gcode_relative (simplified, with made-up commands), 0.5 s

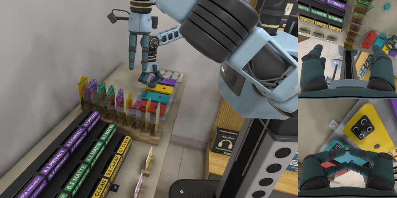R 364 -293 63, -11 18 -98, -88 -47 1, 6, tips 19 -11 109, 19 11 109, -19 7 108, -19 -5 108. L 428 20 336, 0 0 -100, 0 -100 0, 112, tips 19 66 131, 19 -66 131, -19 -66 131, -19 66 131. Base. Camera 417 627 568, -4 -85 -53, -100 1 7

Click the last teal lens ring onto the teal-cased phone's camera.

T1 G91 G1 X6.5 Y12.6 Z-6.0 A-0.6 B-0.1 C0.6 S0.0
T1 M100 (ring) 0.0 -0.5 0.5
